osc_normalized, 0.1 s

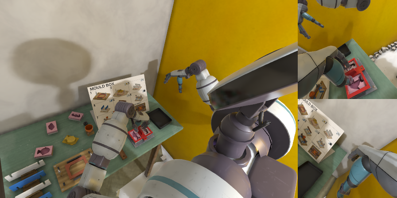R 528 -535 233, 0 0 -100, 100 0 0, 119, tips 21 -14 152, 30 130 154, 6 130 155. L 473 -161 91, -1 1 -100, 16 99 1, 34, tips 22 -31 153, 30 -85 155, 6 -85 154. Camera 92 336 936, 43 -60 -68, -71 -68 15

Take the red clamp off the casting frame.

[0.000, 0.000, 0.000, 0.000, 0.000, 0.000, -1.00, 0.000, 0.000, 0.000, 0.000, 0.000, 0.000, 0.000, 0.000, 0.000, 0.002, -0.004, -0.016, 0.000, 0.000, 0.000, 0.45, 0.000, -0.012, -0.003, 0.000, 0.006, -0.003, 0.000, 0.015, 0.000]
